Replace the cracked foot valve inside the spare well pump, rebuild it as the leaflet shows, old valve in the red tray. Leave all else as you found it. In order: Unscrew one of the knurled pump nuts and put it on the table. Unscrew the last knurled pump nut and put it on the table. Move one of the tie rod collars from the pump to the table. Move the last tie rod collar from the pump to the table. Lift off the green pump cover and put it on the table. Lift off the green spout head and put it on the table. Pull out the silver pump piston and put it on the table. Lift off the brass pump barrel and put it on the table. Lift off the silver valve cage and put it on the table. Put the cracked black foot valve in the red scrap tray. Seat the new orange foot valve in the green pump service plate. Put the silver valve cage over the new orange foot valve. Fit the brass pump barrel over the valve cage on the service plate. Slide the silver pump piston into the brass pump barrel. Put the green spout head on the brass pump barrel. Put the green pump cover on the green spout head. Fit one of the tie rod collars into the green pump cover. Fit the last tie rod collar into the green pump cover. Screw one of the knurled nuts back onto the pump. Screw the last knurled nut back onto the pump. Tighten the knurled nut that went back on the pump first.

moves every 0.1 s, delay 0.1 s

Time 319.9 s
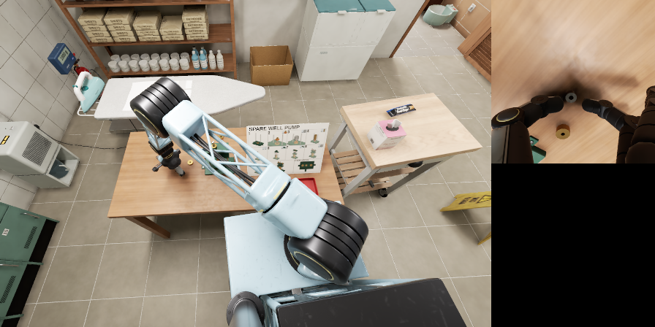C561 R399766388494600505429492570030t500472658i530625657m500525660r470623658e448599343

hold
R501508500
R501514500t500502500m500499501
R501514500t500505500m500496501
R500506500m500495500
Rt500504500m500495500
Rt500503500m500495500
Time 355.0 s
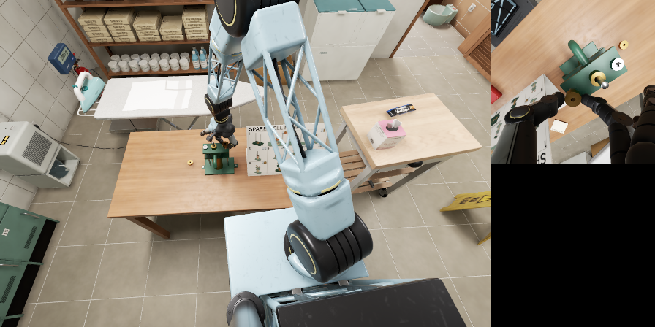C561 R473713396500600500413500549027t500473675i530621660m500524677r470620661e504541351

R500500500500496500500t500505499i500498502m500491498r500499501
R500500500t500510497i500493506m500484494r500493506
Rt500511497m500484494
R501500500500514500500t500511496i500492506m500483494r500492506
R501500499500535500500t500511497i500492506r500492506
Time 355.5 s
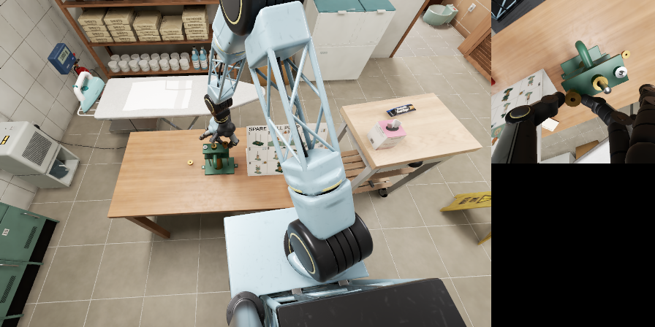C561 R473713396500600500414500551025t500474675i530616664m500523677r470616664e504541351

R500499500500550500500i500492505r500492505
R500499500500555500500i500492505r500492505
R500499500500555500500i500492505r500492505
R500499500500554500500t500510497i500492504m500484495r500492504
R500499500500554500500t500505499i500498501m500492498r500498501
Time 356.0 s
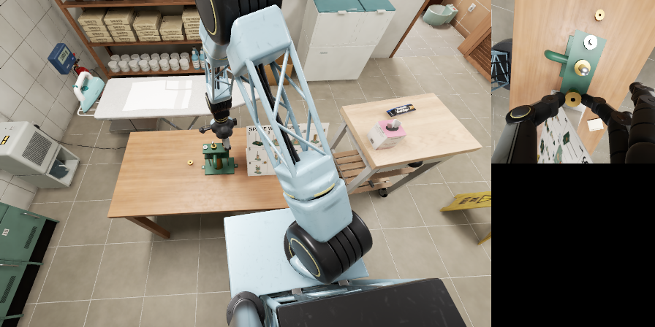C561 R474713396500600500490500600025t500474675i530603672m500523677r470603672e493541345

R500499500501554500500t500500499i500505497m500500499r500505497
R500499500501527500500t500499500m500501500
R500500500500485500500
R501500500500455500500t500499500m500501500
R501500500500445500500t500498500
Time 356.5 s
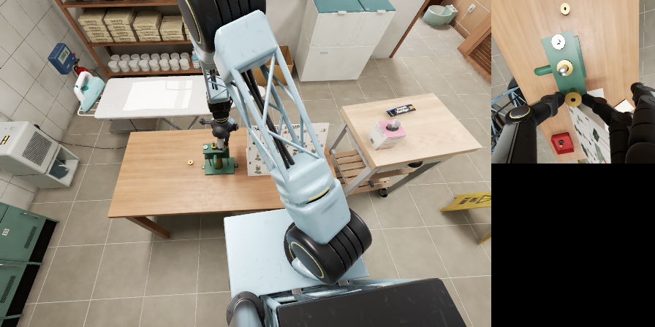C561 R473713396500600500506500600030t500472676i530608669m500525678r470608670e491541344

R500500500500445500500t500498500m500502500
R500500500500445500500t500499500i500507495m500501500r500507495
R501500500500445500500t500504500i500517487m500497500r500517487
R501500500499446500500m500496500
R500500500499473500500i500510492m500496500
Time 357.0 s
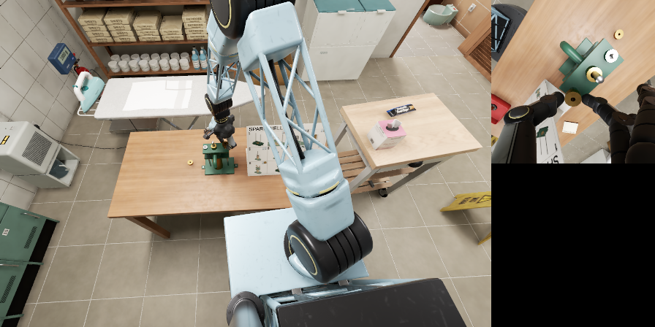C561 R473712396500600500420500560029t500473676i530621660m500525678r470621660e503541351

R500500500500515500500t500501500i500502498m500496499r500503498
R500500499500546500500t500505498i500495504m500490496r500495504
R499500499500555500500t500509497i500493506m500484494r500493506e473500485
R500500500500555500500t500510496i500492506m500483494r500493506
R500499500500555500500t500510497i500493505r500493505
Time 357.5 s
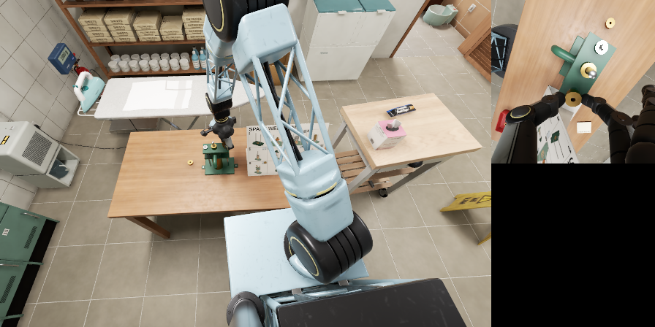C561 R473713396500600500471500596025t500474675i530618662m500523677r470618662e495541346

R500499500501555500500t500505499i500499501m500493498r500498501
R500499500501554500500t500499500i500505496m500501500r500504497
R500499500500527500500
R500500500500485500500t500499500m500501500
R501500501500455500500t500499500
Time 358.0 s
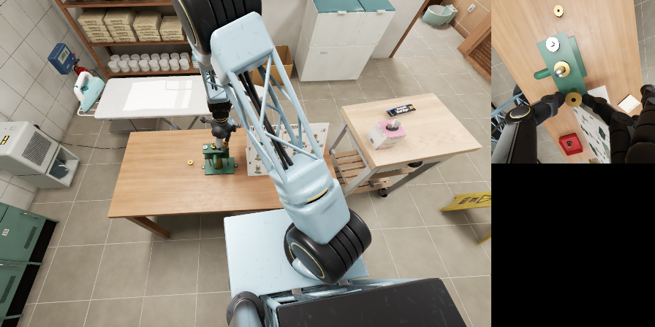C561 R474713396500600500525500597029t500473676i530620661m500525678r470621661e489541343

R501500500500446500500t500498500m500501500
R500500500500445500500t500497500m500502500
R500500500500445500500t500499500i500504497m500501500r500504496
R501500500500445500500t500504499i500503498m500493499r500503497
R501500500500446500500t500510497i500496503m500486496r500498502
